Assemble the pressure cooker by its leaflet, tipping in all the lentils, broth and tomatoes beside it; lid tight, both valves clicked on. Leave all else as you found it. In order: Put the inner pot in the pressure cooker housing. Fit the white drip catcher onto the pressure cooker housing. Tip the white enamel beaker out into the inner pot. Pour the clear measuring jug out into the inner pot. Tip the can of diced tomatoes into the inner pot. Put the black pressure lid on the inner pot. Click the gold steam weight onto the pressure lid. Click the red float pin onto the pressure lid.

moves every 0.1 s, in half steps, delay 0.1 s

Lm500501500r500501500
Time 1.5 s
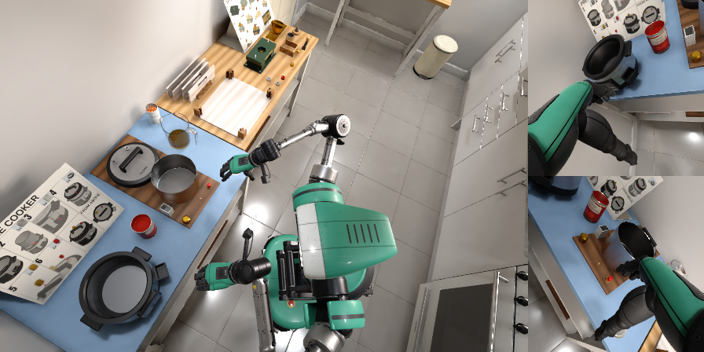C561 R506751377500600500400500495096t515488623i521606624m504606625r487607622l472604602e600717426 L495740284500600500600500505096t515512623i521394624m504394625r487393622l472396602e542716206

L488500503500504503500t500494501i500506501m500506500r500506500l500504502
L467502507501508506500t500489501i500511501m500512500r500512500l500509504
L439506513501514508500t500488501i500512501m500512500r500512500
L410508520501522511500t500487500i500512500m500512500r500512500l500504502
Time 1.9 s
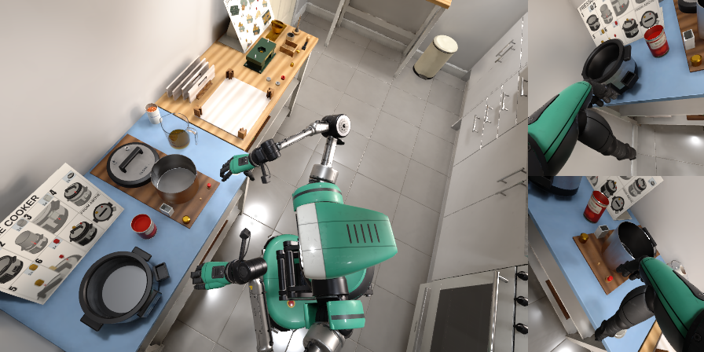C561 R506751377500600500400500495096t515488623i521606624m504606625r487607622l472604602e600717426 L485741286496600500600504497079t515500624i521407626m504406625r488406622l472404606e540718207

L389510524503526515500t500488500i500511500m500512500r500512500l501505503e471520523
L375512528503530518500t500488500i500511500m500512500r500512500l501510503e469524526
L373512537504532521500t500494500i500502500m500501500r500506500l500510502e465524534
L377514548504532521500t501479497i500509499m500504499r500504500l500509501
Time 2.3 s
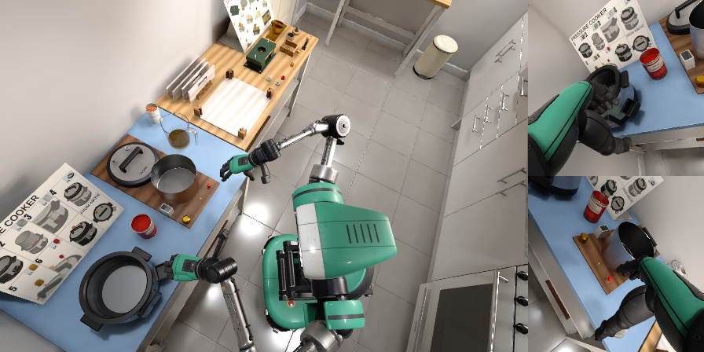C561 R506751377500600500400500495096t515488623i521606624m504606625r487607622l472604602e600717426 L461743293487599504596514477056t515488624i521417626m504417625r488418622l473413609e533723214

L386514565507534521500t500498500i500503500m500503500r500502500l500504500
L401518585508534522500t500488498i500509499m500507499l500503500
L425518604509534520500t499508501i500499500m500502500l500501500
L454518619511534519500e469526575
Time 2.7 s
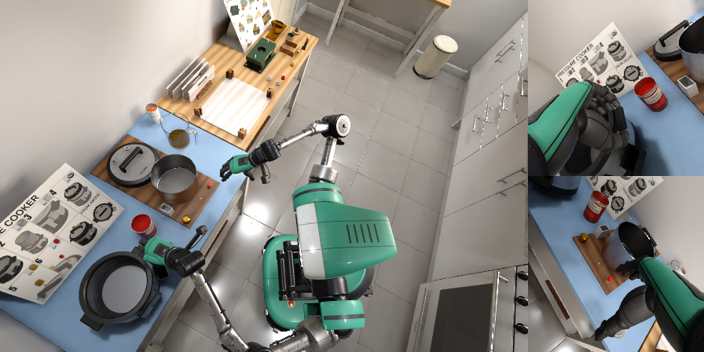C561 R506751377500600500400500495096t515488623i521606624m504606625r487607622l472604602e600717426 L440747311476596513585527455040t515478623i521424625m504422625r488420622l472418609e523730228

L483518630512534520500m500499501e476524568
L509516633513534518500e483528560
L530512632515534517500e487530551
L544512627515532517500e488528550
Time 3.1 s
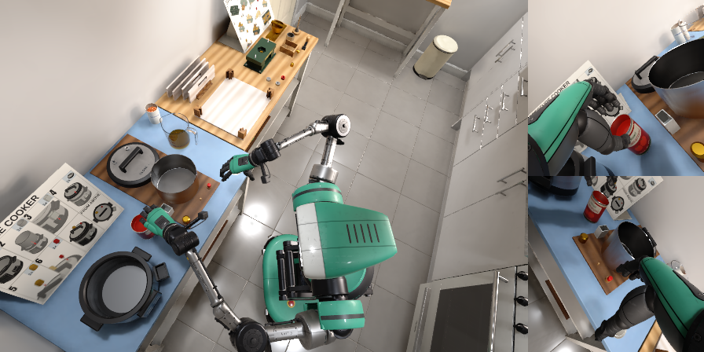C561 R506751378500600500400500495096t515488623i521606624m504606625r487607622l472604602e600717426 L441750339470591529567541439050t515486624i521421625m504421625r488420622l472418609e519735242

L548514620514530514500e493526548
L546510609514528511500
L538508587511522509500
L528506564508516506500
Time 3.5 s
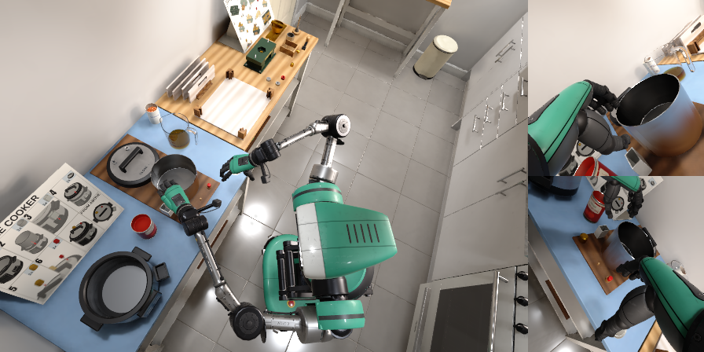C561 R506751378500600500400500495096t515488623i521606624m504606625r487607622l472604602e600717426 L451753363470585543550552431050t515486624i521421625m504421626r488420622l472418609e518740253

L515502535505510504500
L507502513
hold
hold
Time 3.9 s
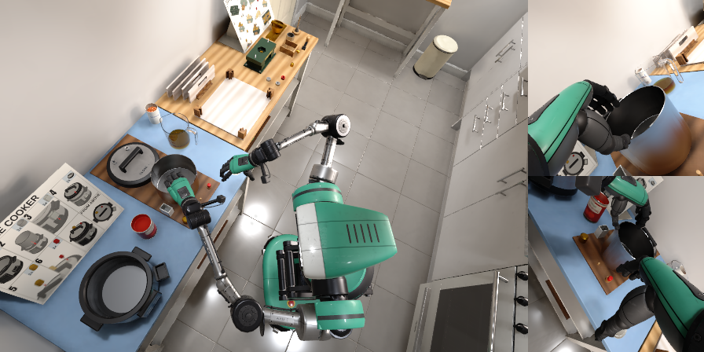C561 R506751377500600500400500495096t515488623i521606624m504606625r487607622l472604602e600717426 L453753368470584546546554430050t515486624i521421625m504421626r488420622l472418609e518742256

L501500498t500499500m500501500l500501500
L507514498t500494500i500505500m500505500r500505500l500505500
L512528497m500505500l500505500
L511540496500502500500i500505500m500505500r500505500l500505500
L507544498t500496500i500504500m500505500r500505500l500505500e499516489
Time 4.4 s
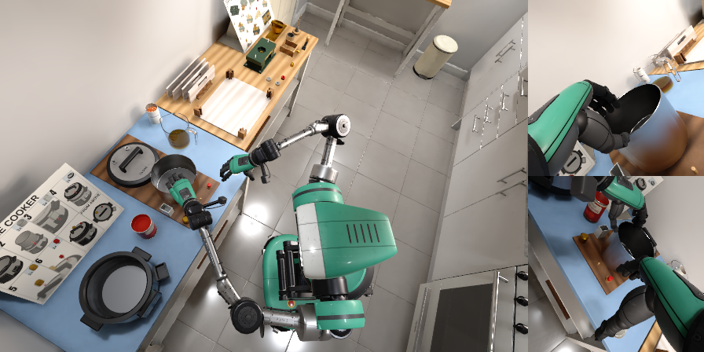C561 R506751378500600500400500495096t515488623i521606624m504606625r487607622l472604602e600717426 L454757367470584546546554430041t515481624i521425625m504425625r488424622l472423609e518745253

L504542498t500496500i500504500m500505500r500505500l500505500
L503536500t500496500i500504500m500505500r500505500l500505500
L500520500t500496500i500504500m500505500r500505500l500505500
L500506500t500496500i500504500m500505500r500505500l500505500
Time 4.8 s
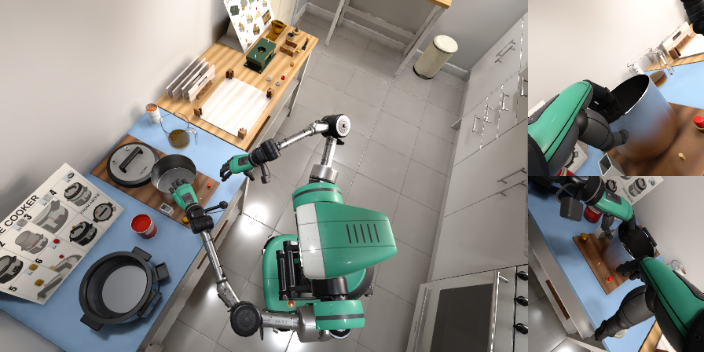C561 R506751377500600500400500495096t515488623i521606624m504606625r487607622l472604602e600717426 L455766367471584546546555430030t515476624i521431625m504432626r488431622l472430609e518747252

Lt500496500i500504500m500506500r500505500l500505500
Lt500495500i500504500m500506500r500505500l500505500
Lt500495500i500504500m500506500r500505500l500505500
Lt500495500i500504500m500506500r500505500l500505500
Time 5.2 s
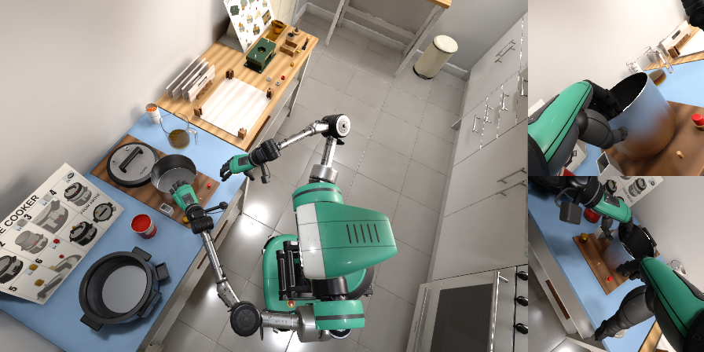C561 R506751378500600500400500495096t515488623i521606624m504606625r487607622l472604602e600717426 L455766367471584546546554430018t515471624i521436625m504439626r488437622l472436609e518748252

Lt500495500i500504500m500506500r500505500l500505500
Lt500495500i500504500m500506500r500505500l500505500
Lt500495500i500505500m500506500r500500499l500505500
Lt500495500i500505500r500500499l501505500
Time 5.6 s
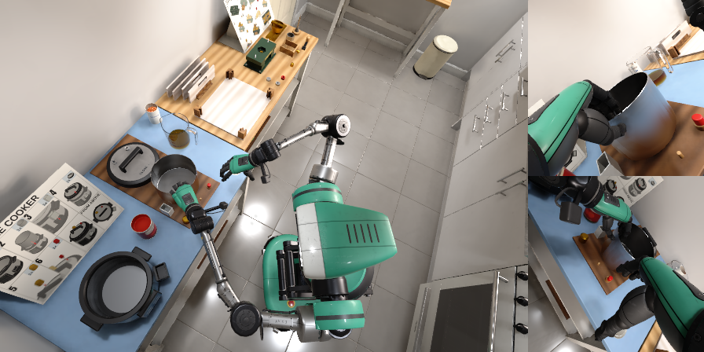C561 R506751378500600500400500495096t515488623i521606624m504606625r487607622l472604602e600717426 L455766367471584546546554430008t515466625i521440625m504445626r487441622l472442609e518747252

Lt500499500i500505500m500501499l501505500
Li500505500
hold
Lt502481494i499508497m500507497r500502499l500503500
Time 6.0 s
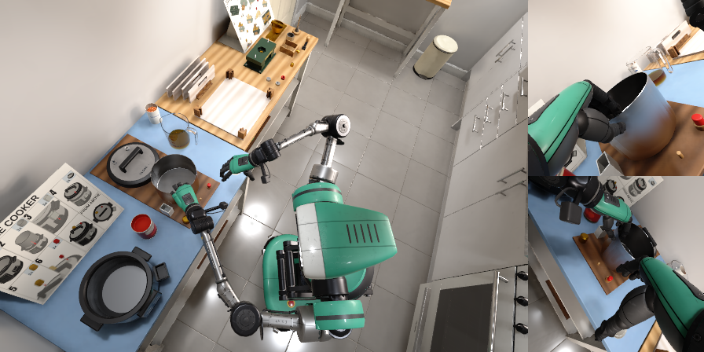C561 R506751378500600500400500495096t515488623i521606624m504606625r487607622l472604602e600717426 L455766367471584546546554430004t515465625i521445626m504446626r487440622l473447609e518747252

Lt504466484i499516492m501512495r500504499
Lt506456474i499522488m501515493r501506498
Lm501515492
Li498522488r501507497l500501500
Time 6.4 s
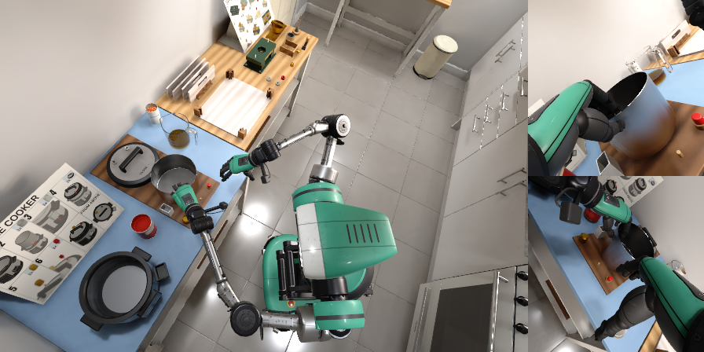C561 R506751377500600500400500495096t515488623i521606624m504606625r487607622l472604602e600717426 L455766367471584546546554429000t515460624i520446625m505447626r488440622l473450609e518747252

Lt506461476i499523488m499516491
hold
L501494498
L501492498
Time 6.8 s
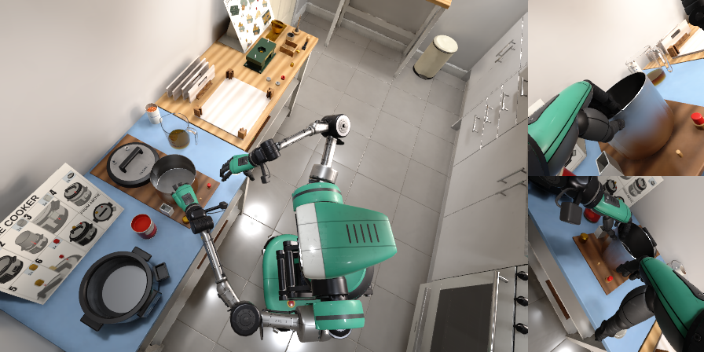C561 R506751378500600500400500495096t515488623i521606624m504606625r487607622l472604602e600717426 L455766367471584545546554429000t516460623i522446625m506447626r488441621l473451609e518747252

hold
hold
hold
L501474498
L501446498
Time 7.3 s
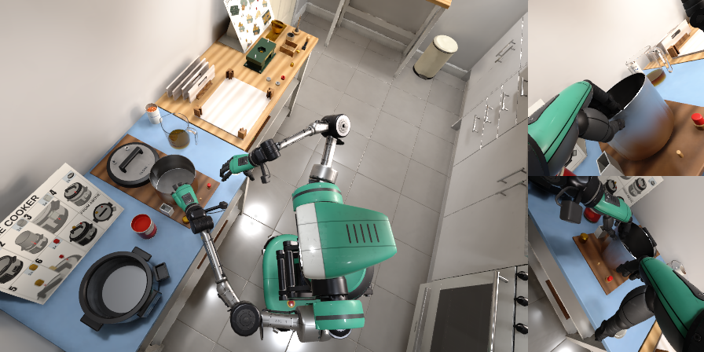C561 R506751378500600500400500495096t515488623i521606624m504606625r487607622l472604602e600717426 L455766367471584545546554429000t516460623i522446625m506447626r488442621l473451609e518747252

L501414498502500501500
L504388498e505448509
R503498500 L504368498e509432517
L502362494503498502500e513426518
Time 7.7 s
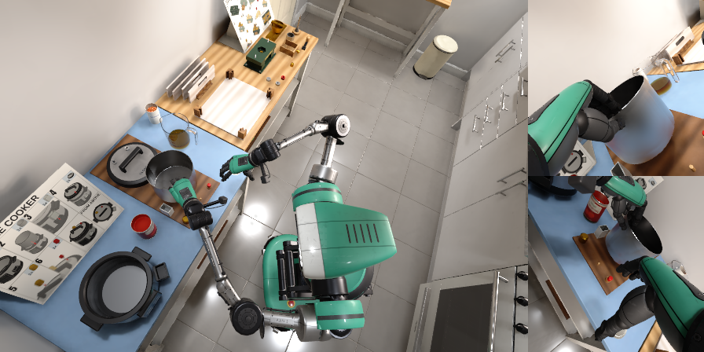C561 R506751378500600500400500495096t515488623i521606624m504606625r487607622l472604602e600717426 L455743367472585545546553429000t517459623i522444625m506448626r488442621l473451609e519736255

L497364478505490504500
L493374454503478505500t504462477i498525487r500504499
L482402419503464505500
L480432394505452507500e519444431
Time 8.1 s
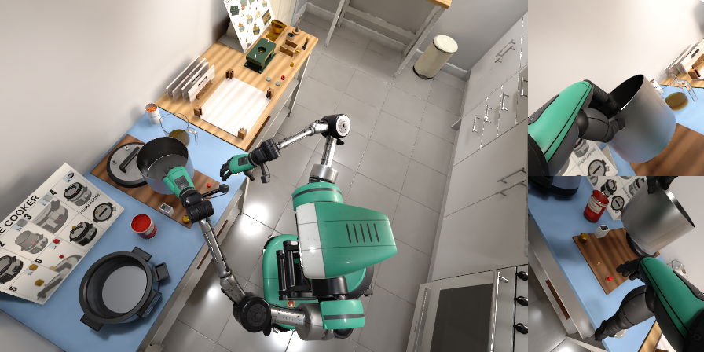C561 R506751378500600500400500495096t515488623i521606624m504606625r487607622l472604602e600717426 L453718357464584541556554437000t517459623i520444625m506448626r488442621l473451609e522722253

L475464380505446507500r500505498e520456424
L474484379502444507500e521468432
L472496381502442507500e521476442
L472496381502442507500i499526486e520480452
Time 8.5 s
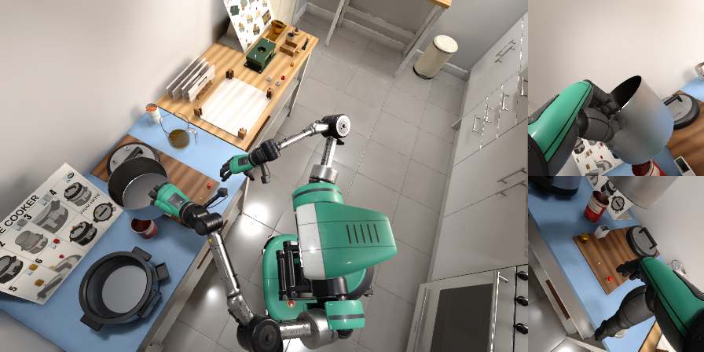C561 R506751377500600500400500495096t515488623i521606624m504606625r487607622l472604602e600717426 L446714334449582526572557462000t517459623i520444625m506448626r487444621l473451609e527714238

L474498379501442506500e519482464
L472500378501442506500
L470502381501444506500
L471506385501444506500
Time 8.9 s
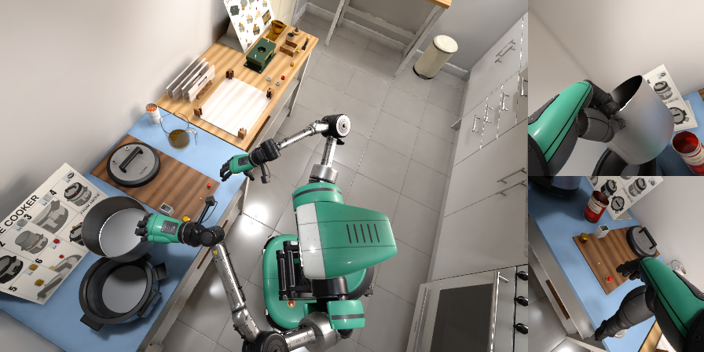C561 R506751378500600500400500495096t515488623i521606624m504606625r487607622l472604602e600717426 L439714307440580504580560496000t517459623i521444625m506448626r487443621l473451609e530712231

L476512402499450504500e504494498
L480520420499460504500t503462478m499515491
L487528449498474503500
L494534472498486503500
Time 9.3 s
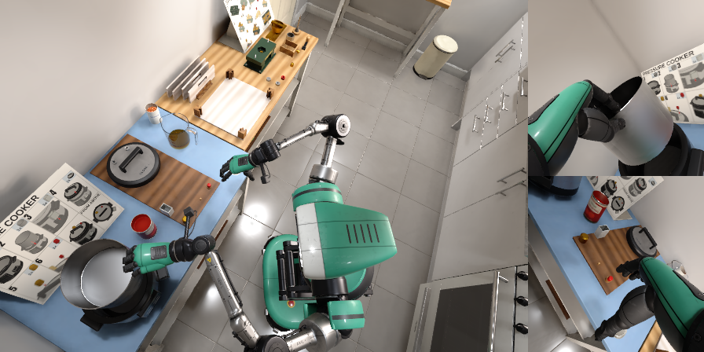C561 R506751377500600500400500495096t515488623i521606624m504606625r487607622l472604602e600717426 L434718286441579484575561524000t517459623i521444625m506448626r487444621l473451609e530712230

L499522492
hold
hold
hold
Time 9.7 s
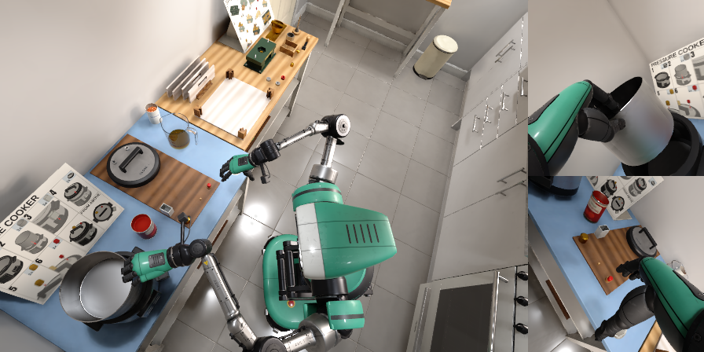C561 R506751377500600500400500495096t515488623i521606624m504606625r487607622l472604602e600717426 L433721284441579482575562525000t517459623i521444625m506448626r487444621l473451609e529714229

L503496500496500502500
L500506503494502501500
L500522510491506498500t502463478
L497542513490508497500
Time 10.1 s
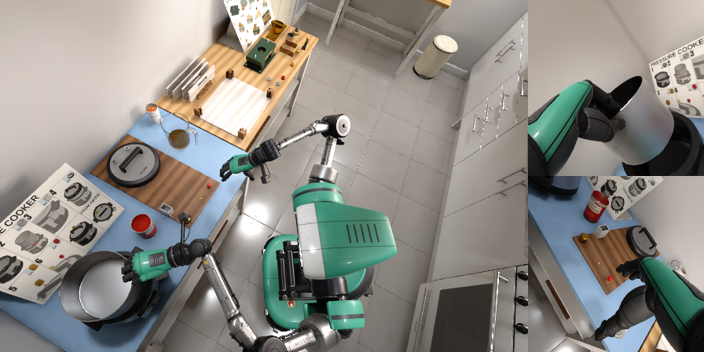C561 R506751377500600500400500495096t515488623i521606624m504606625r487607622l472604602e600717426 L433723285442579481576561523000t517459623i521444625m506448626r487444621l473451609e529714230

L498556509491508498500e494514495
L499564504496506499500e495516491
L502566501497502500500e494522488
L503566500e493524489
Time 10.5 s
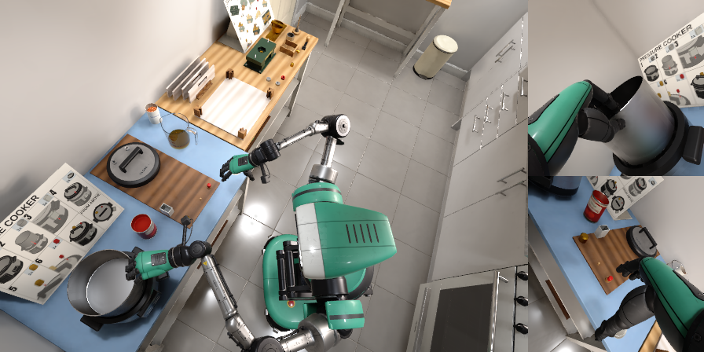C561 R506751377500600500400500495096t515488623i521606624m504606625r487607622l472604602e600717426 L432738286444580480579559516000t517459623i521444625m506448626r487443621l473451609e527718228

L501568498e489528494
L501562498e493526492
L501556498e494522495
L503540500t501463479m500516490r501505498e496512499
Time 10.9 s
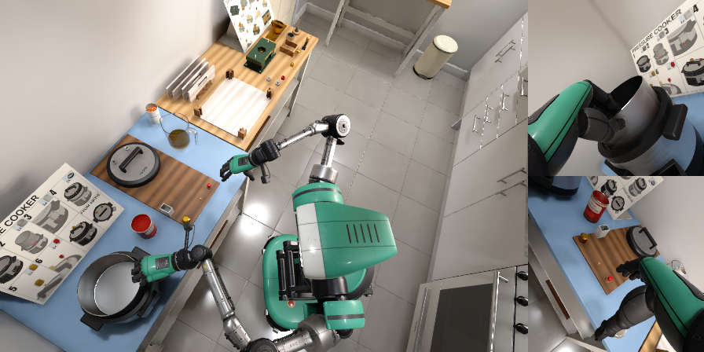C561 R506751377500600500400500495096t515488623i521606624m504606625r487607622l472604602e600717426 L432751286444580480579559516000t517460623i521444625m506448626r487443621l473451609e526724226

L504526501
L504514501
Lm502513492
hold
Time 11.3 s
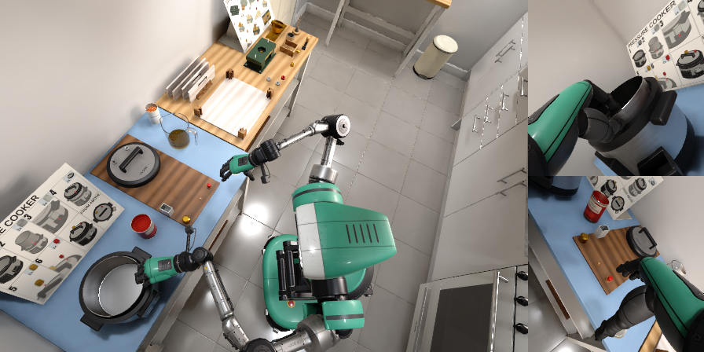C561 R506751378500600500400500495096t515488623i521606624m504606625r487607622l472604602e600717426 L433757286444580480579559516000t516459623i521444625m502448626r488444621l473451609e525725226

hold
Lt500464479m499517489
L502496501
hold
